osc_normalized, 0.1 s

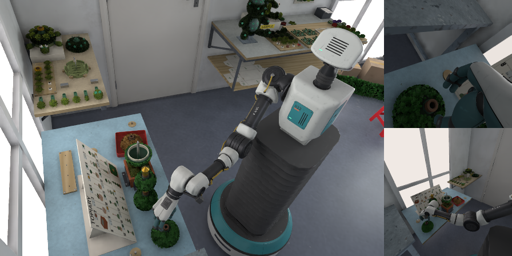R 681 -123 116, 0 0 -100, 99 17 0, 48, tips 15 15 124, 23 78 126, 7 78 125, -10 40 66, -22 38 59. Base. Camera 1036 241 1197, -53 -46 -71, -73 68 11

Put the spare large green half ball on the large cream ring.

[-0.006, 0.007, -0.043, 0.000, 0.000, 0.000, 0.14, 0.000, 0.031, 0.000, 0.001, -0.032, 0.005, 0.000, -0.031, 0.000, 0.000, 0.000, 0.000, 0.000, 0.000, 0.000, 0.000, 0.000, 0.000]
